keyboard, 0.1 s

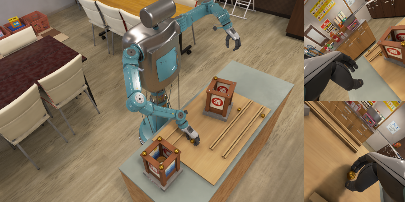R 138 1274 828, 0 100 0, 73 0 -68, 39, tips 15 19 124, 24 74 125, 6 73 125. L 459 946 1350, 0 100 -1, -73 0 69, 35, tips 15 -22 124, 24 -72 125, 6 -71 125. Base. Camera 2101, -7 73 68, 100 10 0

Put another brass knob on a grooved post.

R> x8 thumb 0 2 0 index 0 -3 0 middle 0 -2 0 L> x1
